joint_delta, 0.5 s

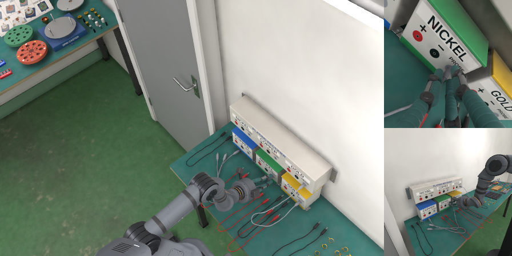R joints -28 114 83 86 19 -60 106, 232 -554 861, 2 -88 -47, 0 -47 88, 19. Torso joints 845. Base. Camera -430 100 2564, 53 -27 -80, -60 -79 -14

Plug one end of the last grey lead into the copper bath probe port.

R473511468537521498492506 B500500500
